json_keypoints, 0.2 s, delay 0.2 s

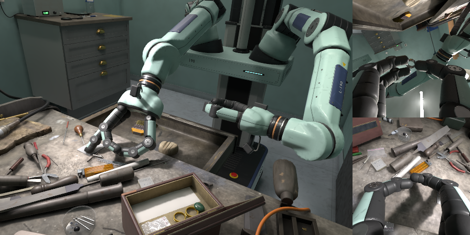R 943 24 98, 71 8 -70, 18 -98 8, 32, tips 0 -7 158, 15 6 159, -15 88 179. L 695 139 170, -13 -99 -1, 94 -13 31, 10, tips 0 19 159, 15 -15 160, -15 -12 160. Camera 1310 372 453, -78 -43 -45, -51 86 6
{"right": {"points": [857.5, 14.9, 181.1, 938.3, 49.6, 95.4, 947.9, -1.6, 99.7], "thumb": [0.0, -7.4, 158.3], "index": [15.2, 6.3, 159.4], "middle": [-15.2, 88.3, 179.1]}, "left": {"points": [710.3, 258.0, 171.2, 709.1, 137.1, 174.2, 680.6, 140.9, 164.9], "thumb": [0.0, 19.1, 158.8], "index": [15.2, -14.8, 160.0], "middle": [-15.2, -12.2, 160.1]}}

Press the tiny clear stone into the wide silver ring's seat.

{"right": {"points": [872.7, 15.3, 180.1, 953.4, 51.1, 94.4, 963.0, -2.1, 98.4], "thumb": [0.0, -7.4, 157.4], "index": [15.2, 6.6, 158.8], "middle": [-15.2, 93.4, 176.4]}, "left": {"points": [710.5, 258.0, 171.1, 704.4, 137.7, 172.6, 685.5, 140.3, 166.5], "thumb": [0.0, 16.1, 157.1], "index": [15.2, -10.1, 157.2], "middle": [-15.2, -9.2, 158.3]}}
